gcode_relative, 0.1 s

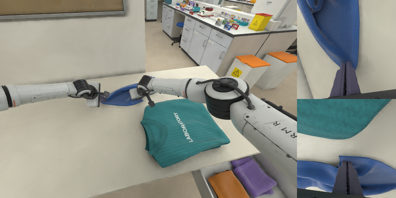R 674 61 840, 50 20 -85, -38 93 -1, 3. L 662 286 840, 55 2 -83, -83 -3 -55, 2. Base. Head 0 46. Camera 150 0 1373, 70 0 -72, 0 -100 0

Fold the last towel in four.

T1 G91 G1 X-0.2 Y-7.9 Z0.0 A0.0 B-0.1 C-0.5 S6.5
T2 G91 G1 X4.0 Y-8.2 Z0.9 A-0.2 B0.4 C-0.8 S6.4
M100 (base) 0.0 0.0 0.8
